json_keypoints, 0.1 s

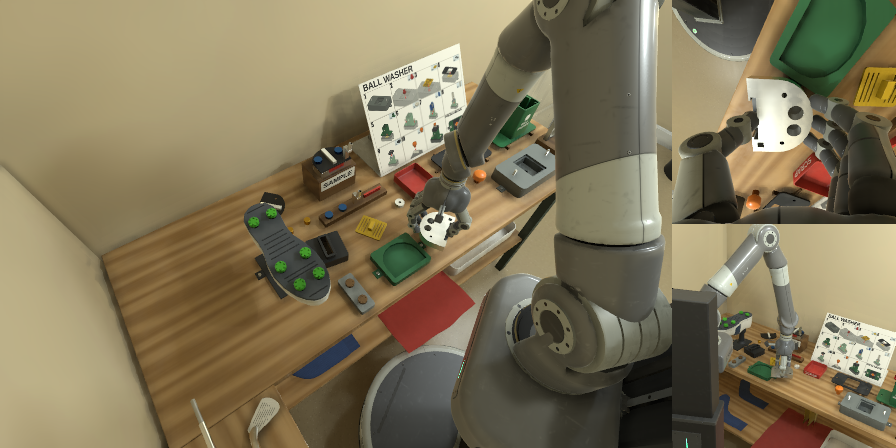R 308 -326 74, 0 0 -100, 100 4 0, 69, tips 0 -46 176, 30 41 178, 0 46 178, -30 40 178. Base. Camera 271 315 875, 28 -52 -81, -88 -48 0
{"arm": {"points": [307.3, -325.9, 193.9, 263.3, -327.6, 73.8, 351.9, -324.3, 74.0], "thumb": [0.0, -45.5, 175.7], "index": [30.3, 40.6, 177.9], "middle": [0.0, 46.4, 178.3], "ring": [-30.3, 39.6, 177.5]}, "base": [0.0, 0.0, 0.000]}

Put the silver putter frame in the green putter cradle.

{"arm": {"points": [330.6, -282.7, 202.8, 295.5, -272.5, 82.7, 366.2, -293.2, 82.9], "thumb": [0.0, -29.5, 172.7], "index": [30.3, 33.5, 176.9], "middle": [0.0, 31.4, 176.3], "ring": [-30.3, 34.6, 176.5]}, "base": [-0.2, 0.0, 0.000]}
